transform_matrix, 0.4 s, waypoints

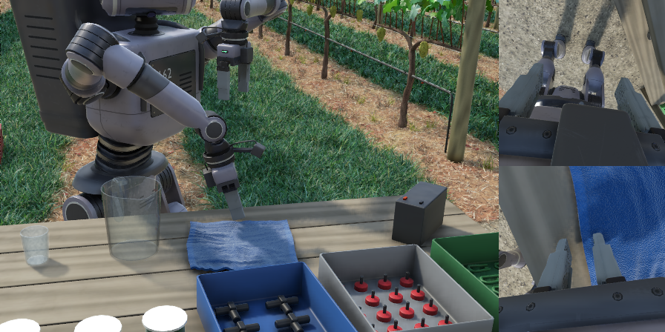R 482 -257 36, 24 17 -96, 54 -84 -1, 30. L 341 -19 248, 0 0 -100, 0 -100 0, 94. Camera 1093 -1405 617, -42 84 -34, 89 46 2
right matrix: 0.805 0.544 0.237 0.482 0.518 -0.839 0.167 -0.257 0.290 -0.011 -0.957 0.036; gripper: 0.030
left matrix: 1.000 0.001 0.000 0.341 0.001 -1.000 -0.001 -0.019 0.000 0.001 -1.000 0.248; gripper: 0.094

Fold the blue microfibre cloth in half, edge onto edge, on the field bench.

right matrix: 0.806 0.543 0.237 0.484 0.517 -0.840 0.166 -0.261 0.289 -0.011 -0.957 0.025
